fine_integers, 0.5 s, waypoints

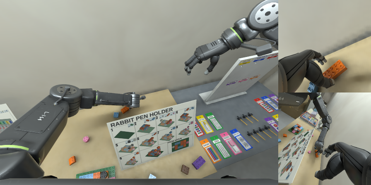R 449 -220 423, 0 0 -100, 6 100 0, 51, tips 13 8 105, 20 71 105, 6 71 105, -8 34 55, -18 33 50. L 536 81 47, 0 0 -100, -77 -64 0, 52, tips 12 -7 104, 20 -71 106, 5 -71 106, -8 -34 56, -18 -33 50. Base. Head 0 52. Camera 130 -2 702, 62 0 -79, 0 -100 0
44875,-21962,42267,-1000,-31394,-68,5123,1278,752,10459,1961,7121,10512,552,7149,10526,-835,3355,5543,-1806,3259,4992,53594,8069,4697,-28405,13374,16,5161,1236,-695,10448,1973,-7098,10572,511,-7134,10560,-848,-3372,5555,-1803,-3273,5048,0,0,0,-1,9002

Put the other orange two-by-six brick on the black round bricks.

44866,-21865,42314,-1142,-31377,-4,5226,1301,767,10456,2036,7175,10541,556,7232,10549,-836,3357,5556,-1753,3278,4909,53594,8009,2051,-28363,13447,-25,2306,1240,-2199,10459,1973,-5779,10577,510,-5717,10571,-836,-3366,5551,-1740,-3274,4984,-9,0,10,28,9031
